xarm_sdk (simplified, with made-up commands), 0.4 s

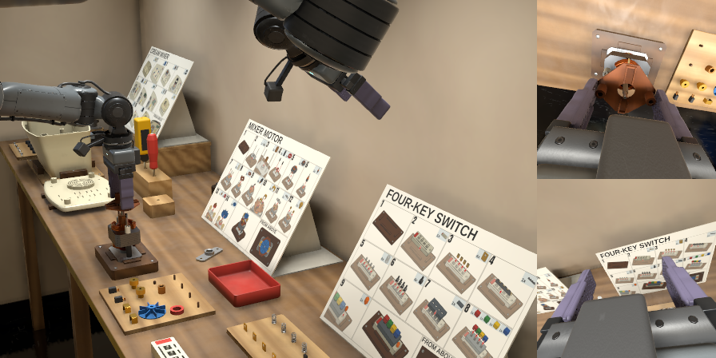R 471 -281 477, 74 -16 -65, -28 -95 -9, 94. L 368 348 164, 0 0 -100, -25 -97 0, 78. Base. Camera -417 -1061 720, 63 72 -31, 75 -66 0
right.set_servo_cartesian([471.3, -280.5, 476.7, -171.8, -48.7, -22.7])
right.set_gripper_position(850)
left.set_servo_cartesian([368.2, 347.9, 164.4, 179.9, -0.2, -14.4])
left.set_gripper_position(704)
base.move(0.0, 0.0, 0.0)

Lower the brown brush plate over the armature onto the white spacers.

right.set_servo_cartesian([471.3, -280.5, 476.8, -171.8, -48.7, -22.7])
left.set_servo_cartesian([368.7, 348.6, 161.5, 179.8, -0.4, -14.4])
left.set_gripper_position(606)
